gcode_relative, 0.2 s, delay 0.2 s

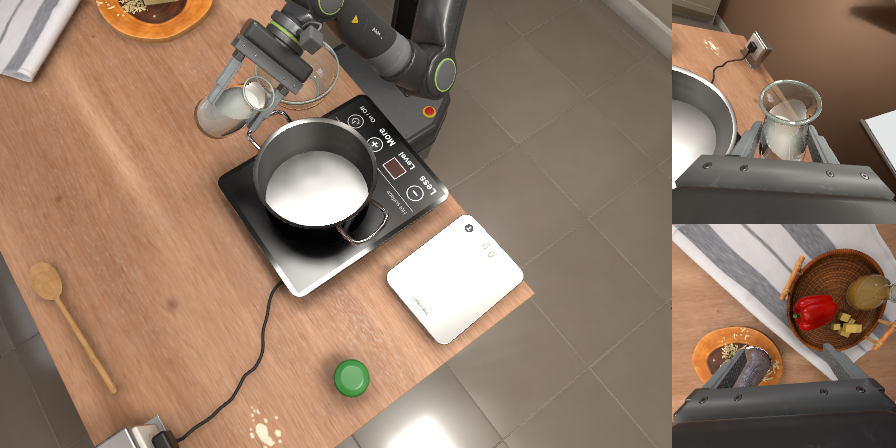R 724 -355 184, 0 0 -100, 0 -100 0, 110. L 663 375 281, 88 19 -44, 45 -63 63, 62. Camera 784 802 907, -21 -28 -94, -82 57 1

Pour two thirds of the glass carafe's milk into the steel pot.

T1 G91 G1 X0.3 Y-0.2 Z-0.3
T2 G91 G1 X0.1 Y-0.4 Z0.1 A0.0 B0.0 C0.0 S51.8
